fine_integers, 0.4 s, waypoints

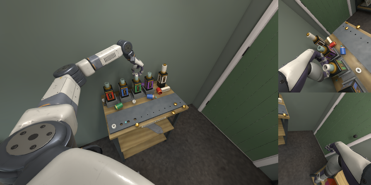R 427 -456 270, 0 0 -100, 100 0 0, 96, tips 15 -12 123, 21 106 124, 4 106 125, -13 107 122, -28 104 102. L 641 392 226, -7 17 -98, -82 56 15, 20, tips 14 -28 124, 24 -64 125, 6 -63 125, -10 -43 56, -22 -42 51. Base. Head 32 44. Camera 119 43 641, 61 38 -69, 53 -85 0
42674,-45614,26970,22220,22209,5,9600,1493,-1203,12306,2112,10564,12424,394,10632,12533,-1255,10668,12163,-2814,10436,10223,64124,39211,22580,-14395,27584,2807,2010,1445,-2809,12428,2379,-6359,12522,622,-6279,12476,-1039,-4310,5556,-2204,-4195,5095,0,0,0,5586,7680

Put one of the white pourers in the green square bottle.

42724,-45598,26959,22221,22211,-3,9600,1492,-1200,12307,2113,10562,12425,393,10631,12533,-1256,10666,12164,-2814,10434,10224,64075,39257,23283,-14462,27730,1757,2877,1453,-2371,12435,2382,-6793,12525,622,-6786,12483,-1062,-4345,5534,-2164,-4190,5093,3,4,3,5578,7681
